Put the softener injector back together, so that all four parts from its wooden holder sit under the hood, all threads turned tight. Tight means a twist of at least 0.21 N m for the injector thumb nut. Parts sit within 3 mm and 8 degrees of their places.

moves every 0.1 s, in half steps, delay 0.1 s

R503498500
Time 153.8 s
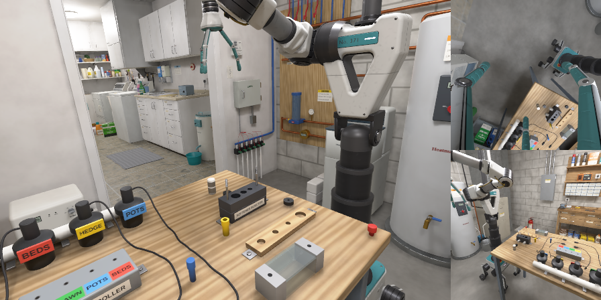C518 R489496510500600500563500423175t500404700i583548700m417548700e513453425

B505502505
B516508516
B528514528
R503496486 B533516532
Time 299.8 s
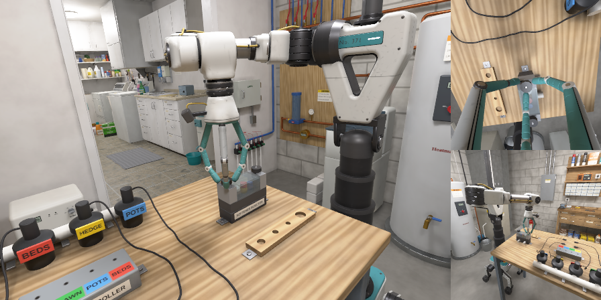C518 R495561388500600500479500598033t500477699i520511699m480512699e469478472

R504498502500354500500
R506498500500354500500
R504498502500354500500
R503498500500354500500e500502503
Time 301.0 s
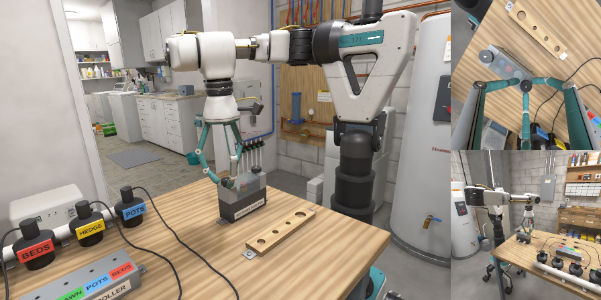C518 R496561389500600500451500413033t500477699i520511699m480512699e469479473

R503498500498400501500t500505500i496498500m503498500
R503498500500452500500i496498500
R503498500500524500500t500503500m503498500e500496506
R503498500500584500500t500507498i491495497m509495498
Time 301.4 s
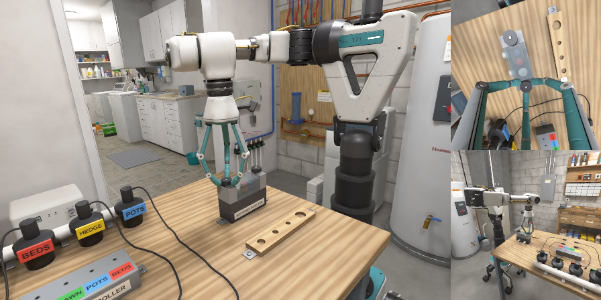C518 R496561389500600500489500401026t500481699i517509699m483510699e469479473

R504498499500624500500t500514495i481490493m517490494
R504498499500642500500i482492493m515491494
R504496499500648500500t500509497i485494495m512492495e500496503
R504496499500648500500t500508498i486495496m511492496
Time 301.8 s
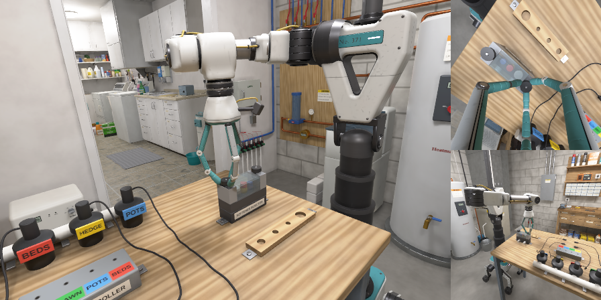C518 R496561388500600500425500434021t500484698i516507699m485510699e469479473

R504496499500648500500i486496496
R503496500500648500500t500508498m510492496
R502496499500650500500t500507498i487496496e500496503
R502496499500650500500t500506498i488497496m509493496
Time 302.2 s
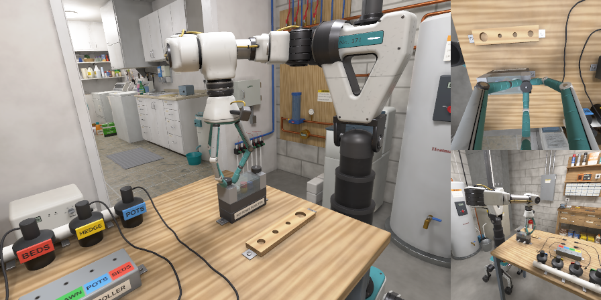C518 R496561388500600500400500499022t500483699i516508699m485509699e469478472

R503496500500650500500t500506498m508494496
R503496500500648500500i489498497m508494497
R503496500500648500500m509494497e500496506
R503496500500648500500t500508498i487496496m511493496
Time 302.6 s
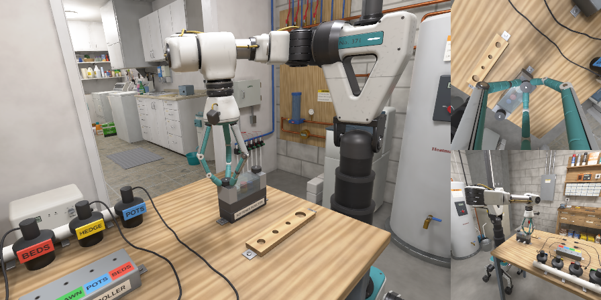C518 R495561388500600500431500572022t500483699i515508699m484509699e469478472

R503496500500650500500
R503496500500650500500
R503496500500650500500t500507498i487497496e500496503
R503496500500648500500
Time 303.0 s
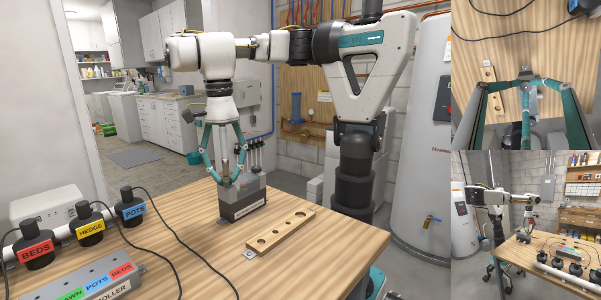C518 R495561388500600500505500600022t500483699i515508699m484509699e469478472

R503496500500648500500t500506498i488498496m509493497
R503496500500648500500
R503496500500650500500e500498506
R503496500500650500500m510494496
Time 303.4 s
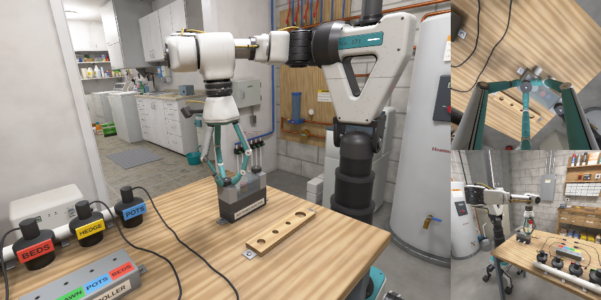C518 R495561388500600500576500565022t500483699i515509699m484509699e469477472

R503496500500650500500
R503496500500650500500i487496496m511493496e500492506
R503496500500648500500t500508497i485495495m513492495
R504496499500648500500t500510497i483493494m515490494
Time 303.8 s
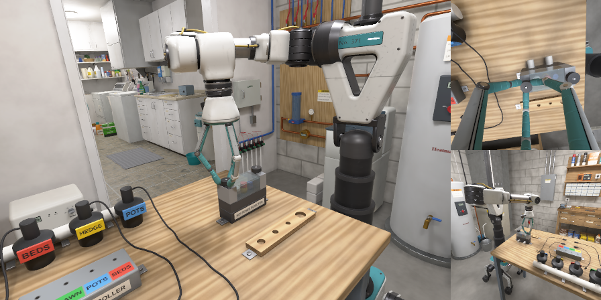C518 R495561389500600500598500478022t500484698i515509699m484509699e469476472

R504496499500648500500t500508498i484494495m513491495
R504496499500642500500t500507498i485495495m512492495
R504496499500604500500t500509497i483495494m514491494
R503496500500560500500t500510497i482494494m515491494
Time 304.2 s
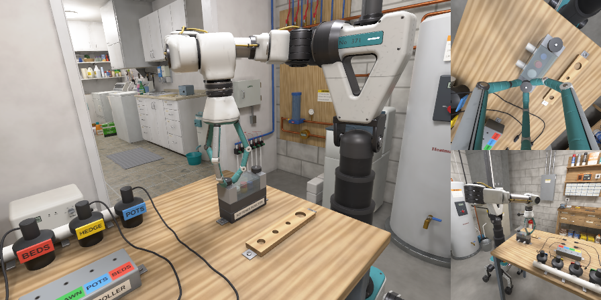C518 R495561389500600500561500421022t500484699i515508699m485509699e469476472

Rm516490494
hold
Rt500508497i484496494m513492495
Rt500506498i487498496m510494496
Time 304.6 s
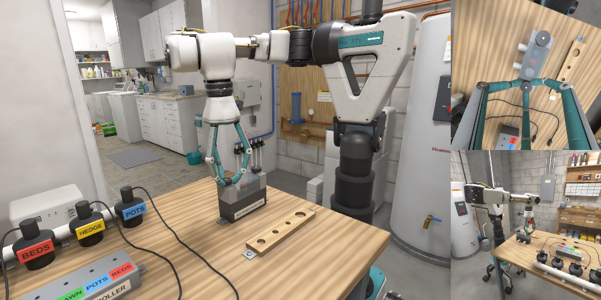C518 R495561389500600500547500412021t500484699i515509699m485509699e469476472

R502496499500494500500t500503499i493499498m505497498
R502498499500484500500t500500501i500499500m501500500
R502498499500454500500t500499500i501500500m499500500e498494504
R502500499500414503500t500499500i501500500m499501500
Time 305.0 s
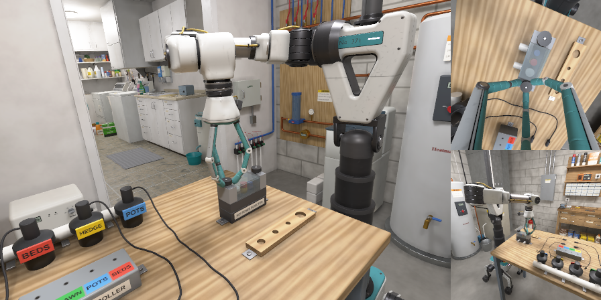C518 R495561389500600500551500414024t500482699i516509699m484510699e469476472

R502500499500380503500t500498500i501501500m498501500
R504500499501362502500t500498500i501500500
R503498500500354500500m499500500
R503498500500352500500i501500500
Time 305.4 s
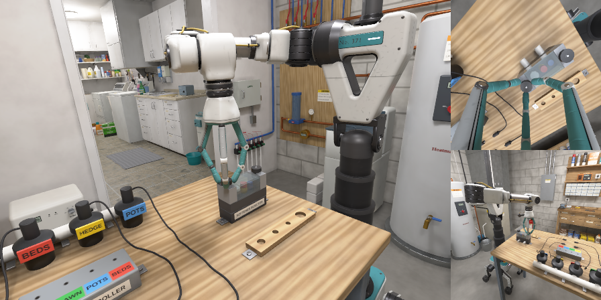C518 R495561388500600500591500460028t500480699i518511699m482510699e469476472

R503498500500350500500t500499500e500502503
R504498499501350502500t500498500i501501500m499501500
R504498499501350502500i501501500
R504498499500352500500
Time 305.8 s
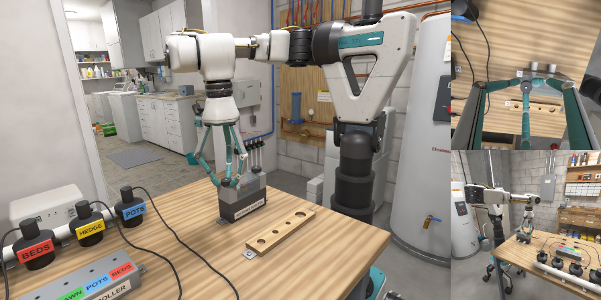C518 R495561388500600500592500539030t500478699i519511700m481511699e469476472

R503498500500352500500
R503498500500352500500m499500501e500504503
R504498499498350501500
R504496499498350501500
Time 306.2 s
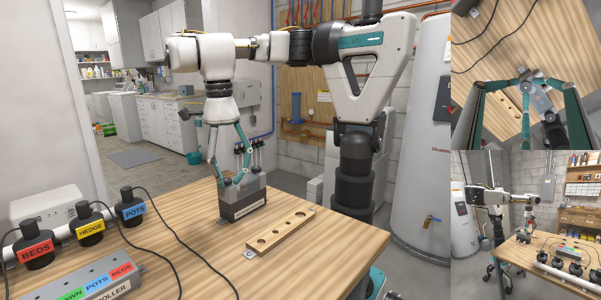C518 R495561388500600500525500597032t500478699i519511700m480511700e469477472

R506498500500350500500
R504498502500350500500e500502506
R504498499500350500500
R504496499500350500500
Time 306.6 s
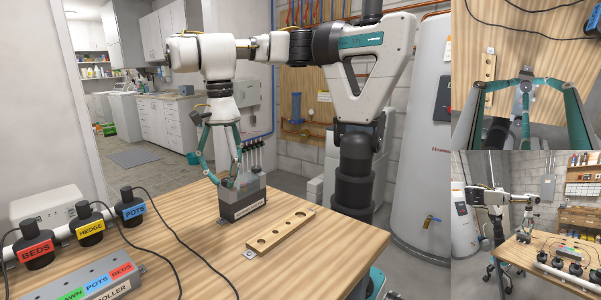C518 R495561388500600500454500589032t500478699i519511700m480511700e469478472

R504498502500350500500
R504498502500352500500e500504506
R504498502500352500500
R503498500498352501500
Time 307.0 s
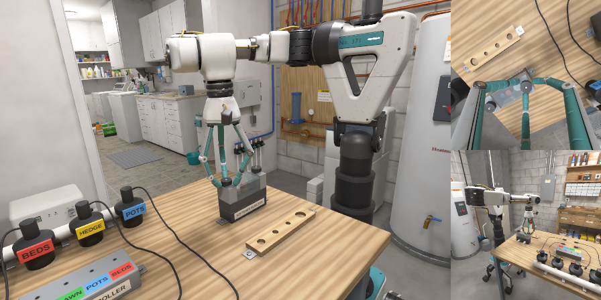C518 R496561388500600500404500527032t500478699i519511700m480511700e469478472

R503498500498350501500
R501498502501350502500e500502503
R501498502501350502500
R501498502501350502500
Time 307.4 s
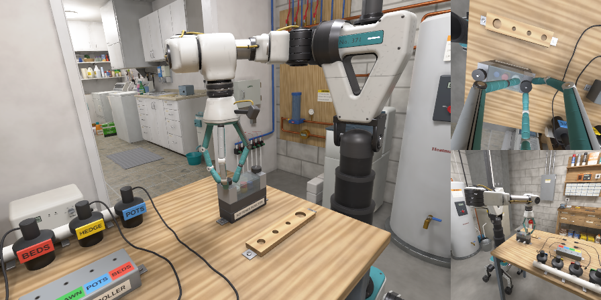C518 R496561389500600500420500440032t500478699i519511700m480511700e469479472

R503498500500376500500
R503498500500418500500
hold
hold
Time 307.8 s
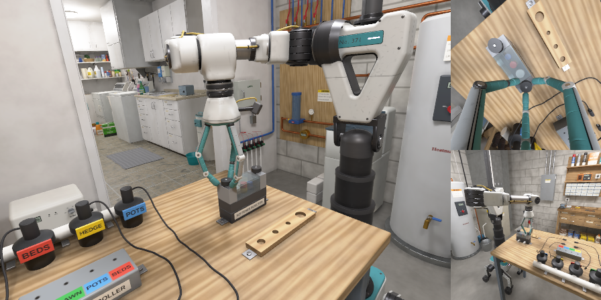C518 R496561389500600500463500407032t500478699i519511700m480511700e469479473

Rt500504501i496497500m505498500
hold
Rt500504500i496497500m505498500
Rt500504498i495497498m505497498
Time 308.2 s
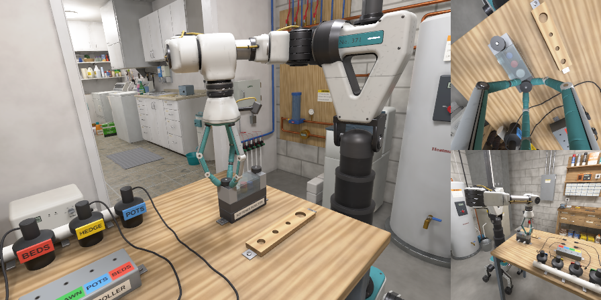C518 R496561388500600500465500406023t500483699i516509699m485509700e469479472

Rt500509497i488494496m512493496
Rt500511496i485492494m515491494
Rt500513496i482490493m518490493
Ri481490493m519489493
Rt500513496i481490493m519489492
Rt500514495i480490492m520488491
R503496500500508500500
R503496500500544500500e500494506
R503496500500588500500t500515495i478489491m522487491
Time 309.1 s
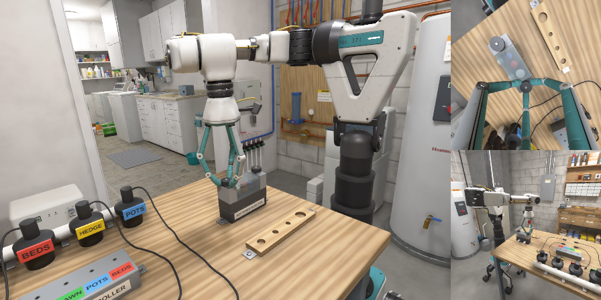C518 R496561388500600500463500407021t500484698i515508699m485509699e469479472

R503496500500622500500t500516494i476489490m522486490
R504496499500638500500i475489490m523485490
R504496499500644500500t500517494e500496503
R504496499500646500500t500518494i473488489m524484489
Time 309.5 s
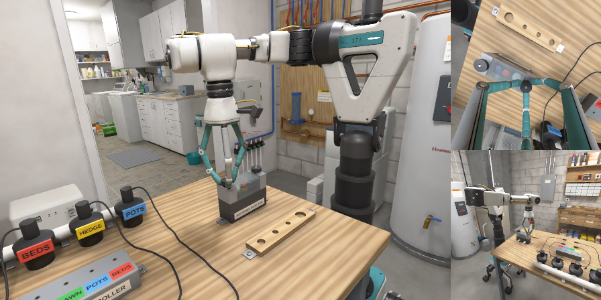C518 R496561388500600500410500456021t500484698i515507699m486509699e469479472

R503496500500646500500i472488488m526483488
R503496500500646500500
R503496500500646500500e500494506
R503496500500646500500
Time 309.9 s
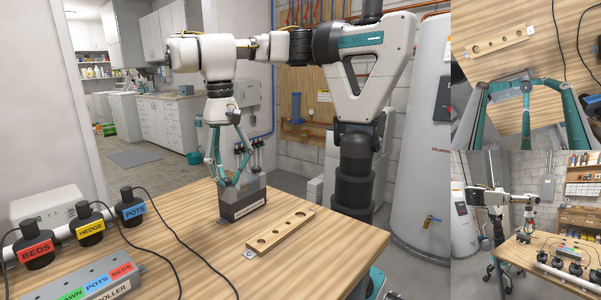C518 R496561388500600500403500524020t500484698i515507699m486509699e469478472

R503496500500646500500
R503496500500646500500t500519493i471488487m526482487
R502496499500646500500i470488487
R502494499500646500500e500498503
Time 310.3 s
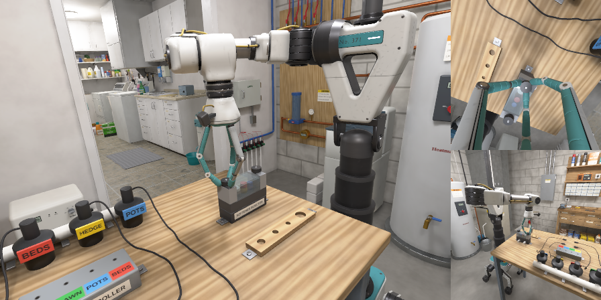C518 R495561388500600500450500586020t500484698i515507699m486509699e469478472

R503494500500646500500t500520493i470488487m528481486
R503494500498646501500
R503494500498646501500
R503494500498646501500e500492506
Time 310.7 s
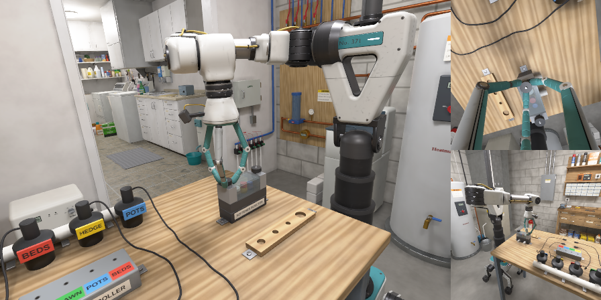C518 R495561388500600500536500593020t500484698i515508699m485509699e469478472

R503494500500646500500
R503494500500644500500
R503494500500626500500t500519493i468491487m526479486
R501494502500604500500i467493487m524478487
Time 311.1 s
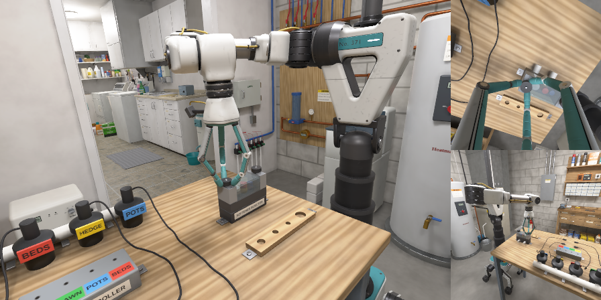C518 R495561388500600500591500541020t500484698i516506699m487511699e469477472

R503494500500580500500
R503494500500564500500
R503494500500552500500i467493487m524477487
R503494500500546500500
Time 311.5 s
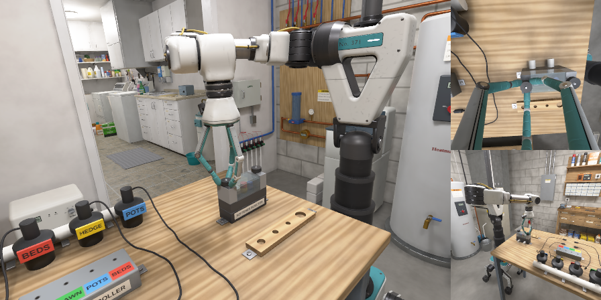C518 R495561388500600500600500506020t500485698i516506699m487511699e469477472

R503494500500540500500i466494487m524476487
R503494500500536500500e500492503
R503494500500532500500t500518494i465496487m523475487
R503494500500528500500
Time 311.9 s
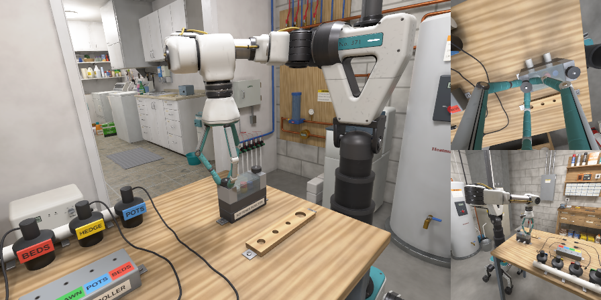C518 R495561388500600500599500484020t500485698i516505699m487512699e469477472

R503494500500528500500i465497487m522473487
R503496500500526500500
R503496500501526502500i468493487m520473487
R501496502500524500500t500517494i471490488m519473488
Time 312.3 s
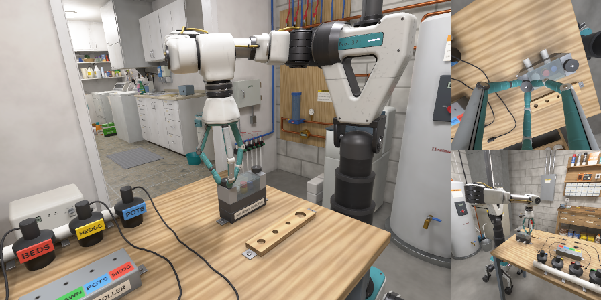C518 R495561388500600500595500470020t500484698i513511699m488511699e469476472

R501496502500522500500i472490488m518473488
R501496502500520500500
R501496502500520500500
R501496502500522500500i471490488m517472488
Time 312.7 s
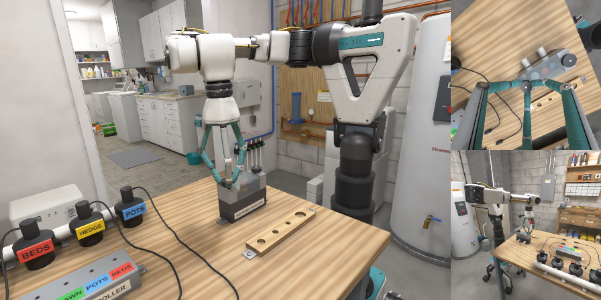C518 R495561388500600500591500459020t500484698i514510699m488511699e469476472

R501496502500522500500
R501496502500522503500t501518494m517471487
R501496502500520503500
R503496503501520502500
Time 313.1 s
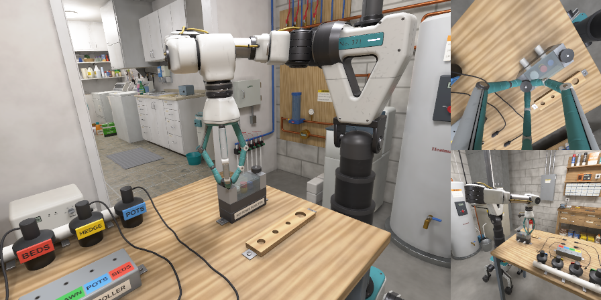C518 R495561388500600500587500450020t500483698i514509699m488511699e469476472

R501496502500520500500m516470487
R500496503500520500500
R501496504500516500500
Rt501519494m516469487
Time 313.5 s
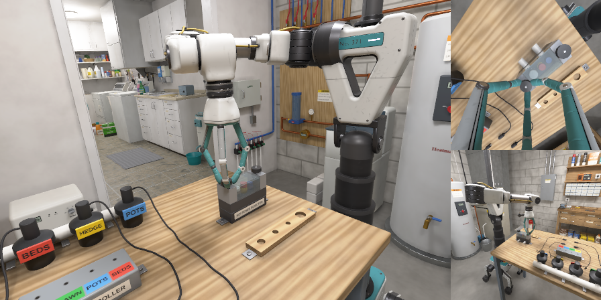C518 R495561388500600500582500442020t500483698i514509699m489511699e469476472

hold
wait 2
Rt500510497i485496495m510488495
Rt500501500i500500501m501500500
Rt500499500i501501500m499500500
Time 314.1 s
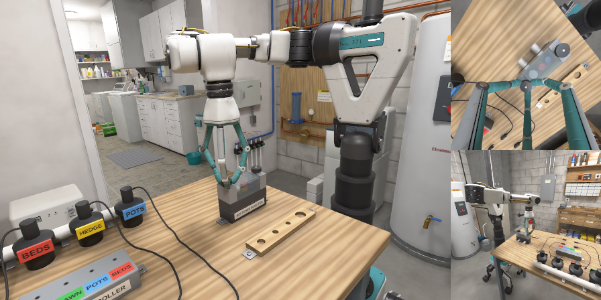C518 R495561388500600500580500440022t500483699i516509699m489513699e469476472

R503496503t500498500m498499500
Rt500497500i501501499m498498499
Rt500497500i502501500m497498500
Rt500493500i506503500m491500500
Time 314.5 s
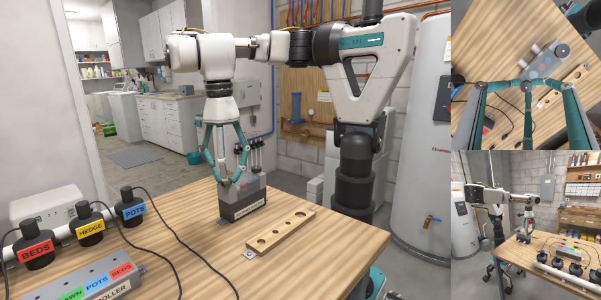C518 R495561389500600500580500440027t500480699i517510699m486515699e469476473

Rm489499500
hold
Ri502501500m498500500
hold
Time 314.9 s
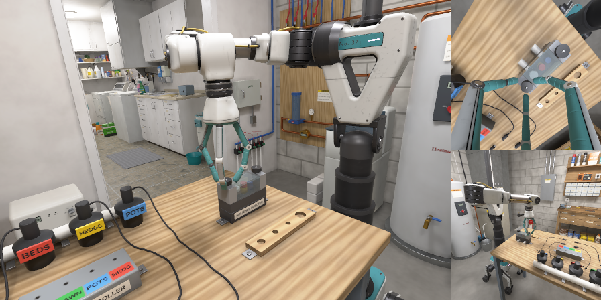C518 R495561389500600500580500440041t500474699i523513699m476514699e469476472

hold
R504480499e500486506
R504460499t500496500i503502500m497501500e503476503
R504426499t500490500i508505500m492504500
R503404500t500486500i512507500m488507500
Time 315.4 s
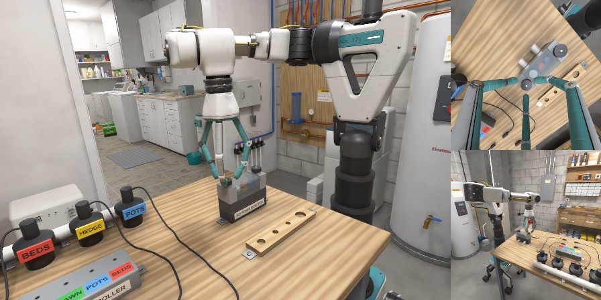C518 R495558389500600500580500440045t500471699i525515699m475514699e469474472

R503388500
R503386500m495503500
R503400500
R503424500
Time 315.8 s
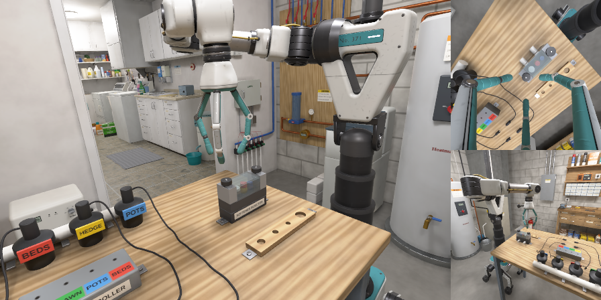C518 R495539389500600500580500440069t500459699i535521699m465521699e470466474

R503452500
hold
hold
hold
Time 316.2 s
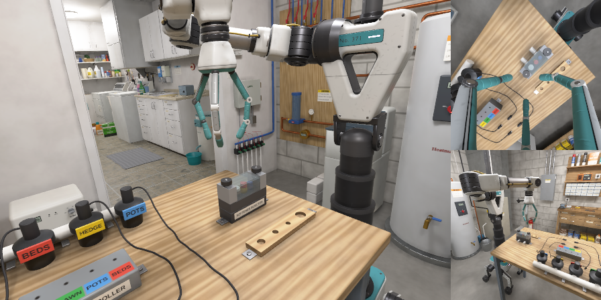C518 R495533389500600500580500440069t500459699i535521699m465521699e470464474

hold
hold
hold
hold
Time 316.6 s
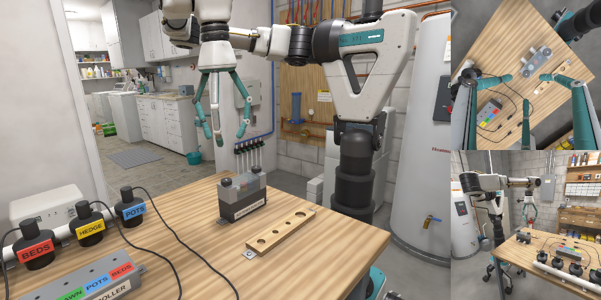C518 R495533389500600500580500440069t500459699i535521699m465521699e470464474

hold
hold
hold
hold
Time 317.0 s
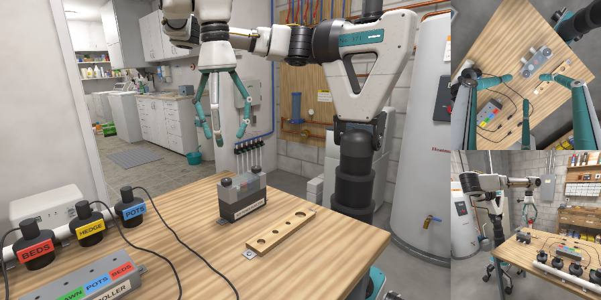C518 R495533389500600500580500440069t500459699i535521699m465521699e470464474

done
